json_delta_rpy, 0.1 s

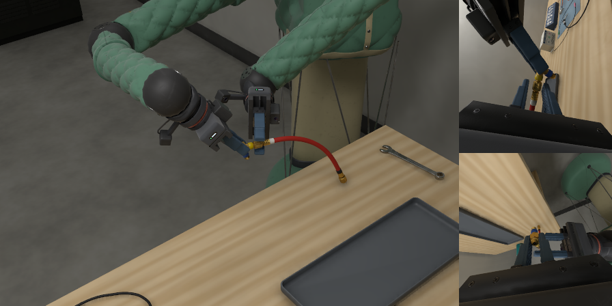R 805 -374 992, -18 63 -76, -96 -27 0, 15. L 793 -335 988, 99 -7 -10, -11 -3 -99, 27. Camera 1721 -398 1663, -80 0 -60, 4 100 -5

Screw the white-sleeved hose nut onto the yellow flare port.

{"right": {"position": {"x": 0.4, "y": 0.3, "z": -0.2}, "grip": 0.00}, "left": {"position": {"x": 0.0, "y": 0.1, "z": 0.0}, "rotation": {"roll": 0.1, "pitch": -0.2, "yaw": 0.0}}}
